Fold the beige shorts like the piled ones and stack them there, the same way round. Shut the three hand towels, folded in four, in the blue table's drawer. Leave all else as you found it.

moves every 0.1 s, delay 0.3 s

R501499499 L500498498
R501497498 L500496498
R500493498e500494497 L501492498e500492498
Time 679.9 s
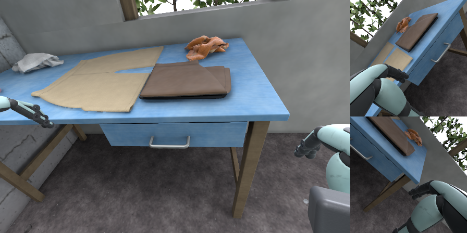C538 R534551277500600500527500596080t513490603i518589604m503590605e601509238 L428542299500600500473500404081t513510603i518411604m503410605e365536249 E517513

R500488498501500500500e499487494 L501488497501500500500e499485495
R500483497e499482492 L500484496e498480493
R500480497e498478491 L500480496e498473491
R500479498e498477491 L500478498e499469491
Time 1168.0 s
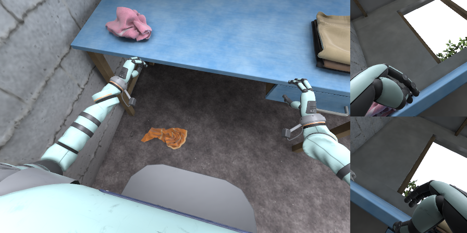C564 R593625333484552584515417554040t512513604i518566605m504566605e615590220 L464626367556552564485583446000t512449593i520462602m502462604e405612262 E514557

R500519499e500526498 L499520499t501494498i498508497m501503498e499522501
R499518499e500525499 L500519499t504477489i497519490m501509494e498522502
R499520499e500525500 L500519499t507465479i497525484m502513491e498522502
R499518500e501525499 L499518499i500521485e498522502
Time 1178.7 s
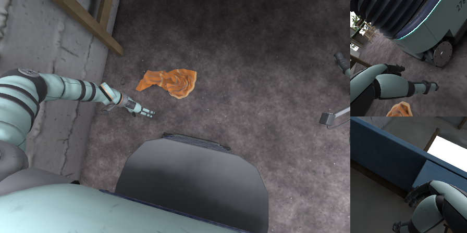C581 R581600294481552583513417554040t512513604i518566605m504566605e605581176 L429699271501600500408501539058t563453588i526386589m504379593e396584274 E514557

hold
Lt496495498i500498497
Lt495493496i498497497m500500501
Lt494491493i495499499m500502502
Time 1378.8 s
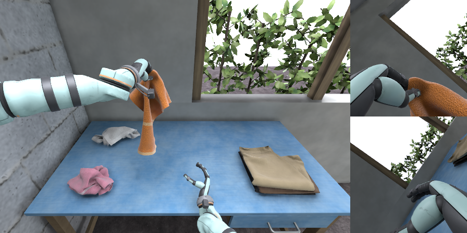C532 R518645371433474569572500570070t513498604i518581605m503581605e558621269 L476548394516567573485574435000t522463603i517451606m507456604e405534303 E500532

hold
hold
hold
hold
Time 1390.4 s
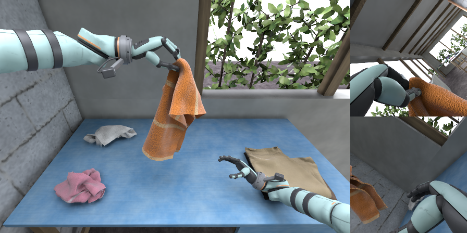C533 R546624353405474481480500598070t513498604i518581605m503581605e599593281 L500531359574567509434574491000t524463603i517452606m506459602e410513296 E500532

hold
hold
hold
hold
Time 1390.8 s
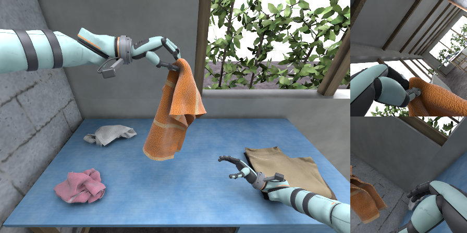C533 R546624353405474481480500598070t513498604i518581605m503581605e599593281 L500531359574567509434574491000t524463603i517452606m506459602e410513296 E500532

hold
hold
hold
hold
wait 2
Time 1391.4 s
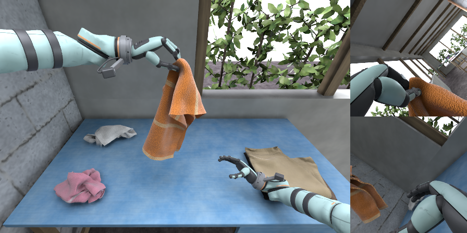C533 R546624353405474481480500598070t513498604i518581605m503581605e599593281 L500531359574567509434574491000t524463603i517452606m506459602e410513296 E500532

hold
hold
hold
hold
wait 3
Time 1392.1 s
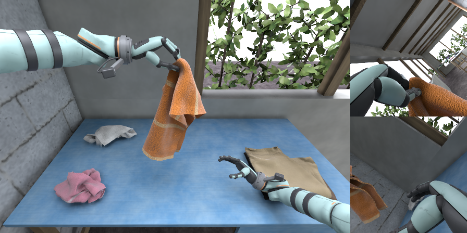C533 R546624353405474481480500598070t513498604i518581605m503581605e599593281 L500531359574567509434574491000t524463603i517452606m506459602e410513296 E500532

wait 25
R494495502500501500500t500503500i500499500m500499500
R488493506t500511501i500494501m500497500
R482491509500502500500t500505500i500495500m500495500
R477489512t500511500i499493500
R476488512500502500500t500499499i500501499m500498500
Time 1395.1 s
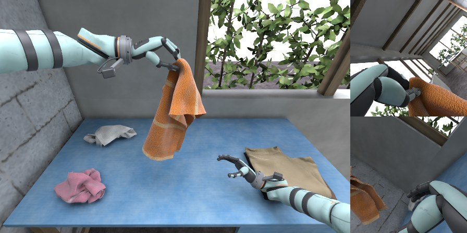C533 R544623355405474482481500598066t513501605i518579606m503580605e598593282 L500531359574567509434574491000t524463603i517452606m506459602e409513296 E500532

R477489510500503500500t500503500i500497500m500495500
R478489509500503500500t500502500i500496500m500495500 L499498498
R479490507500503500500t500505500m500495500
R480492505i500496500m500495500
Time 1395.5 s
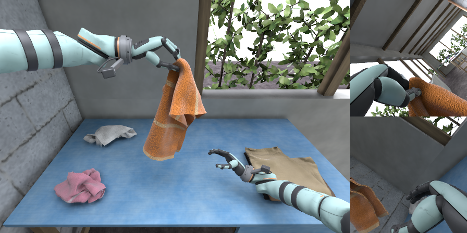C533 R534619360405474485484500599056t513506604i518575605m504576605e595593285 L500531359574567509434574491000t524463603i517452606m506459602e410513296 E500532

R480492503t500503500i500496500m500495500
R481492502t500506500i500496500m500498500
R482493502t501518497i500488498m500495499
R483493502t500501500i500499500m500499500
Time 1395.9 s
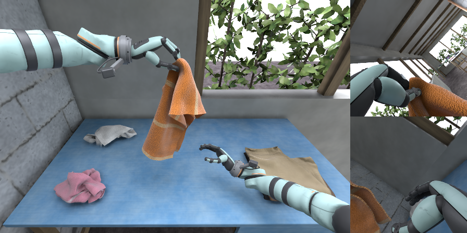C533 R525616364404474487487500599046t513511604i518569606m504569605e592593287 L499531359574567509434574491000t524463603i517452606m506459602e410513296 E500532

R483493502t501509498i500492499m500494499
R484494501t500493501i500503501m500499501
R486495500i500501500m500498500
R489496499
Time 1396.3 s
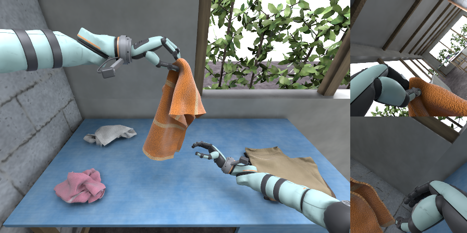C533 R517614365404474487487500599033t513519604i518563605m504566605e588593289 L499531359574567509434574491000t524463603i517452606m506459602e410513296 E500532

R493497499
R497498499
hold
R500498498
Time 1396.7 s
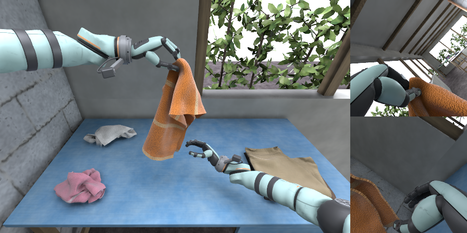C533 R513613366404474488487500599036t513515604i518564605m504564605e586593290 L499531358574567509434574491000t524463603i517452606m506459602e410513296 E500532

hold
hold
R499498499500498500500
R499497500500496500500
R498496501500493500500
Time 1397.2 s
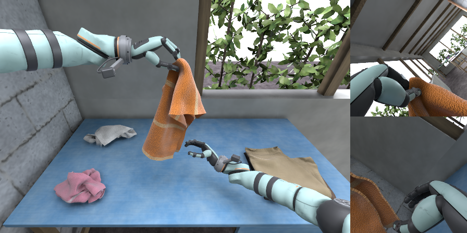C533 R512612366404474488487500599037t513515604i518564605m504564605e586593290 L499531359574567509434574491000t524463603i517452606m506459602e410513296 E500532

R496495501500491500500t500501500
R495495500500490500500
R495495500500490500500
R494495500500490500500
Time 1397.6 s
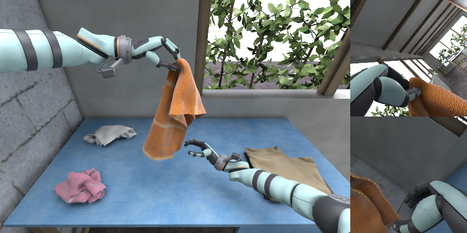C533 R512612366405474482481500598037t513515604i518564605m504564605e584591292 L499531359574567509434574491000t524463603i517452606m506459602e410513296 E500532

R493496500500491500500
R493497500500491500500i500499500m500499500
R493495499500492499500e446502505
R492493496e473499503
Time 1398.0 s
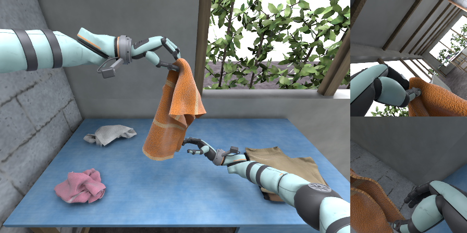C533 R510611367409474467466501594036t513515604i518564605m504564605e575589297 L499531358574567509434574491000t524463603i517452606m506459602e410513295 E500532

R492494494500499500500e507497501
R493494492e520497502
R493495492e517498501
R492495492e512498500
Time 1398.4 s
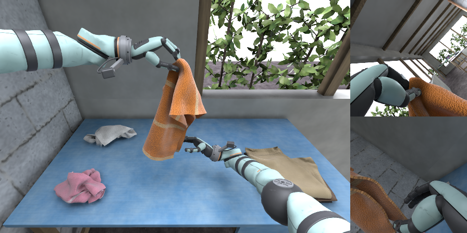C533 R507610367413474458456501590035t513516604i518563605m504563605e561588300 L500532359574567509434574491000t524463603i517452606m506459602e410514295 E500532

R491495492e509499500
R492495493e506499501
R494497494
R498497496
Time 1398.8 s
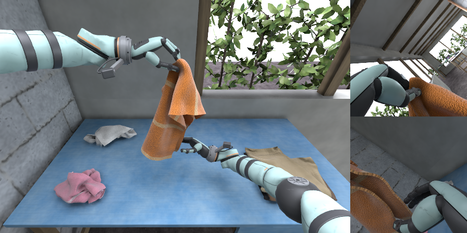C533 R502608364413474458456501590035t513516604i518563605m504563605e568587300 L499531359574567509434574491000t524463603i517452606m506459602e409513296 E500532

hold
hold
hold
hold
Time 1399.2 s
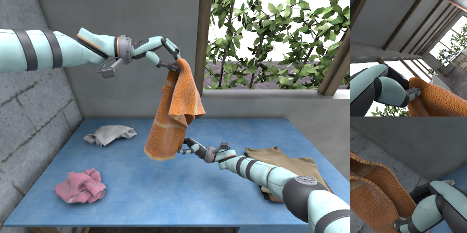C533 R501608363413474458456501590035t513516604i518563605m504563605e570586299 L500531358574567509434574491000t524463603i517452606m506459602e410513295 E500532

hold
hold
hold
R501498497
